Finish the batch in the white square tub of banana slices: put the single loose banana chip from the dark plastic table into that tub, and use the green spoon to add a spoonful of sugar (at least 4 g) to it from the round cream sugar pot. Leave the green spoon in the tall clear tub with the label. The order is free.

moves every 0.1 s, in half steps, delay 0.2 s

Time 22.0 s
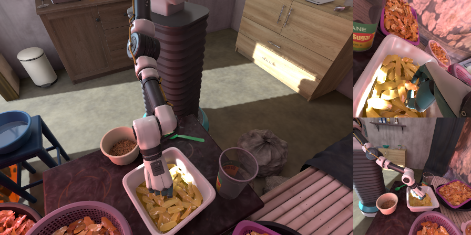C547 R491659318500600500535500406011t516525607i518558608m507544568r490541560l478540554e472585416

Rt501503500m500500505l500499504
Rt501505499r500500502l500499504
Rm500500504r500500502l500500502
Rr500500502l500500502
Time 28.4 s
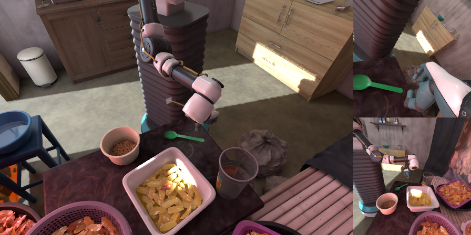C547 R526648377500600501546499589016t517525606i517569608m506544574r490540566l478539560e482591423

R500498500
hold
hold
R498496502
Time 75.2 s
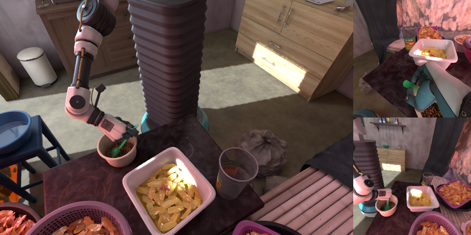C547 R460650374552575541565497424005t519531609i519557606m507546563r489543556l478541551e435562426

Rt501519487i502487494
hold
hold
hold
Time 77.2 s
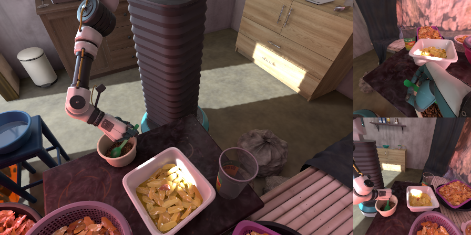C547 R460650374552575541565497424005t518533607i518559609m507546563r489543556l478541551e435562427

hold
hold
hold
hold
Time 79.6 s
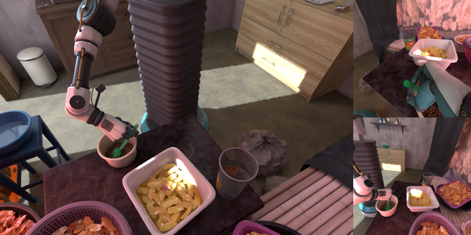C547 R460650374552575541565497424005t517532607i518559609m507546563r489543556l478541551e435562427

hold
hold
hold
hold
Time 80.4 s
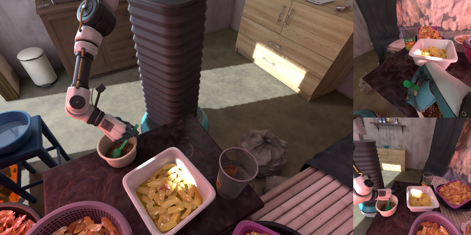C547 R460650374552575541565497424005t517532608i518559609m507546563r489543556l478541551e435562427

hold
hold
hold
hold
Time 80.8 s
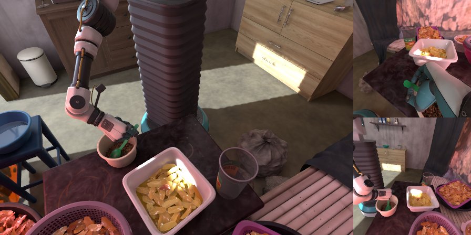C547 R460650374552575541565497424005t517532608i518559609m507546563r489543556l478541551e435562427

hold
hold
hold
hold
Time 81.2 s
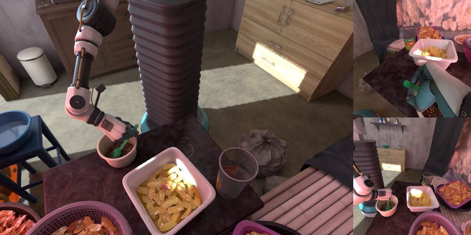C547 R460650374552575541565497424005t517532608i518559609m507546563r489543556l478541551e435562427

hold
hold
hold
hold
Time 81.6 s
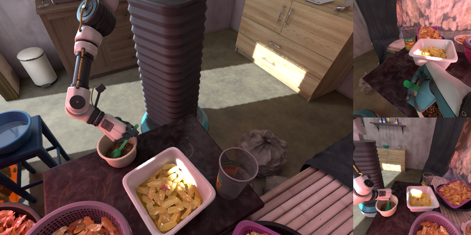C547 R460650374552575541565497424005t517532608i518559609m507546563r489543556l478541551e435562427

hold
hold
hold
hold
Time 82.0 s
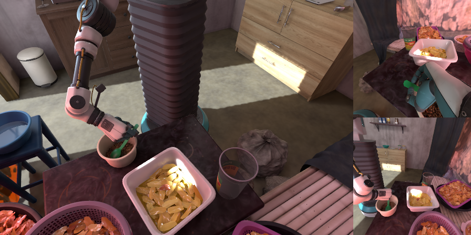C547 R460650374552575541565497424005t517532608i518559609m507546563r489543556l478541551e435562427

hold
hold
hold
hold
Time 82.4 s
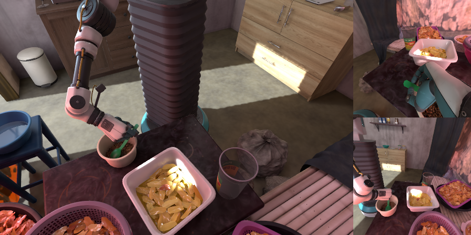C547 R460650374552575541565497424005t517532608i518559609m507546563r489543556l478541551e435562427

hold
hold
hold
hold
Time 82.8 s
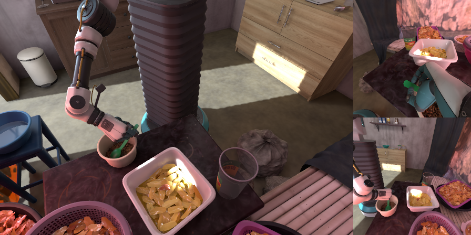C547 R460650374552575541565497424005t517532608i518559609m507546563r489543556l478541551e435562427

hold
hold
hold
hold
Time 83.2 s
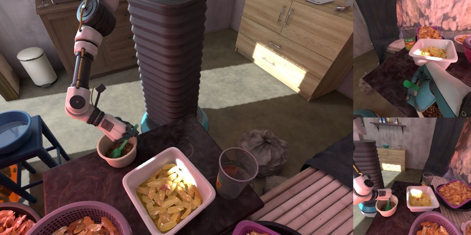C547 R460650374552575541565497424005t517532608i518559609m507546563r489543556l478541551e435562427

hold
hold
hold
hold
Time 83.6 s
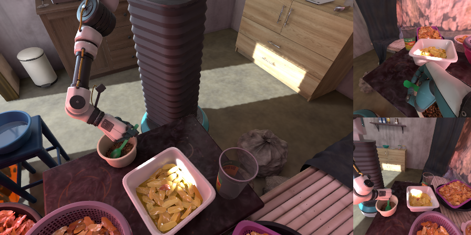C547 R460650374552575541565497424005t517532608i518559609m507546563r489543556l478541551e435562427

hold
hold
hold
hold
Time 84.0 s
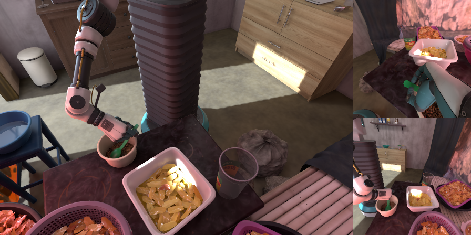C547 R460650374552575541565497424005t517532608i518559609m507546563r489543556l478541551e435562427

hold
hold
hold
hold
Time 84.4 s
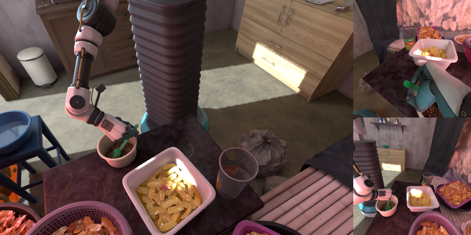C547 R460650374552575541565497424005t517532608i518559609m507546563r489543556l478541551e435562427

hold
hold
hold
hold
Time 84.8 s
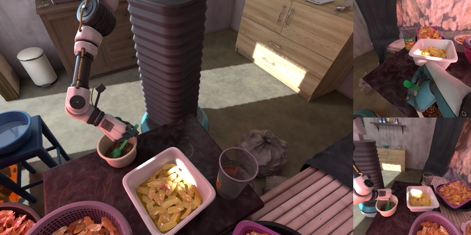C547 R460650374552575541565497424005t517532608i518559609m507546563r489543556l478541551e435562427

Rt500516491i504483488
hold
hold
hold
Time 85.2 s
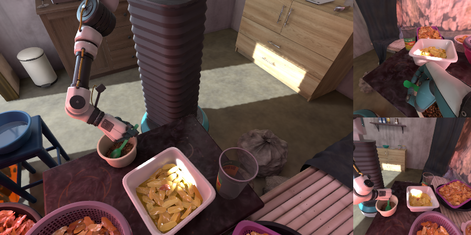C547 R460650374552575541565497424005t517532608i518559609m507546563r489543556l478541551e435562427

hold
hold
hold
hold
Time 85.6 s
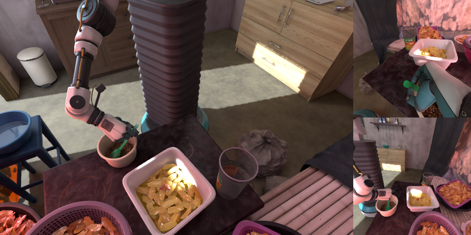C547 R460650374552575541565497424005t517532608i518558608m507546563r489543556l478541551e435562427

hold
Rt500518489i503485490
hold
hold
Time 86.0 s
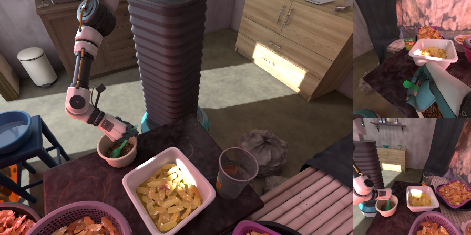C547 R460650374552575541565497424005t517531608i518558608m507546563r489543556l478541551e435562427

hold
hold
hold
hold
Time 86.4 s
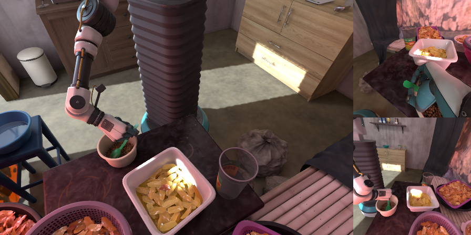C547 R460650374552575541565497424005t516532608i520558607m507546563r489543556l478541551e435562427

hold
hold
hold
Rt502518489i502486492
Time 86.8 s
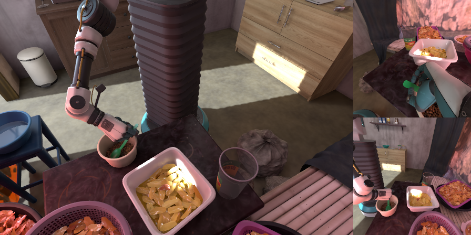C547 R460650374552575541565497424005t516532608i520558607m507546563r489543556l478541551e435562427

hold
hold
hold
hold
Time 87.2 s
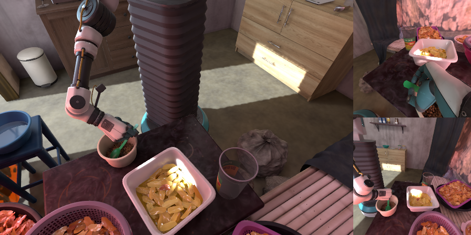C547 R460650374552575541565497424005t515532608i518558607m507546563r489543556l478541551e435562427

hold
hold
hold
hold
